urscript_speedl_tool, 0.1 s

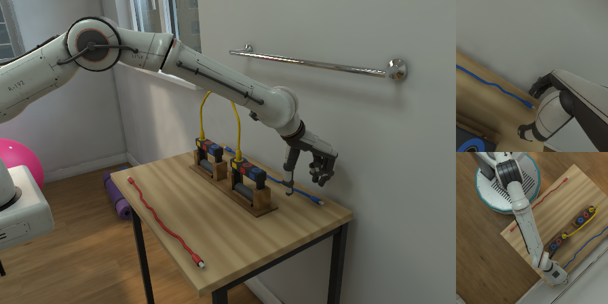R 201 479 873, -3 100 2, 85 2 53, 90, tips 21 11 176, 34 122 178, 9 122 178, -14 57 93, -30 56 85. Base. Camera 550, -2 39 92, 100 4 0

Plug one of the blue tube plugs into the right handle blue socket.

speedl(in_tool([-0.007, 0.002, 0.041, 0.00, 0.00, 0.00]), a=5)
rq_move(84)
set_thumb([0.000, -0.015, 0.000])
set_index([0.000, 0.000, 0.000])
set_middle([0.000, 0.009, 0.000])
set_ring([0.000, 0.000, 0.000])
set_little([0.000, 0.000, 0.000])
set_base([0.000, 0.000, 0.00])
